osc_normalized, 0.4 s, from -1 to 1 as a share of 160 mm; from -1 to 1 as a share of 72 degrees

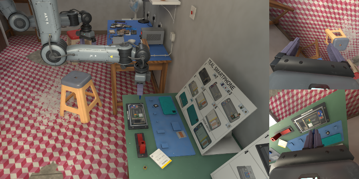R 270 -501 145, 0 -1 -100, 90 44 -1, 7. L 461 38 171, 0 0 -100, 0 100 0, 94. Base. Camera -414 -901 721, 69 44 -58, 55 -83 3

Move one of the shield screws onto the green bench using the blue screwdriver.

[0.197, 0.137, -0.072, 0.003, 0.001, -0.113, 1.00, 0.000, 0.000, 0.000, 0.000, 0.000, 0.000, -1.00, 0.000, 0.000, 0.000]
